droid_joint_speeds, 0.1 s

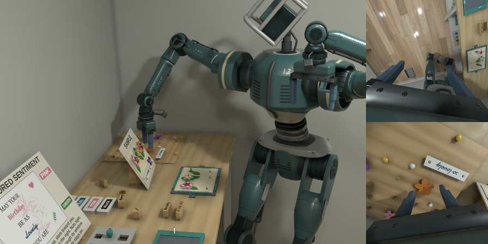R joints 18 111 -68 101 -74 39 -167, 219 -589 52, 1 -1 -100, 40 91 -1, 61. L joints 124 59 -84 118 -56 111 -113, 319 239 408, 0 0 -100, 0 -100 0, 110. Torso joints 402. Base. Camera 1506 762 790, -71 -62 -33, -65 76 -4

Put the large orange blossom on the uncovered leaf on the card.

[-0.01, -0.01, 0.01, -0.01, -0.02, 0.02, -0.01, 0.44, 0.00, 0.01, 0.00, 0.00, 0.00, 0.00, 0.00, 0.00, 0.000, 0.000, 0.000, 0.00]
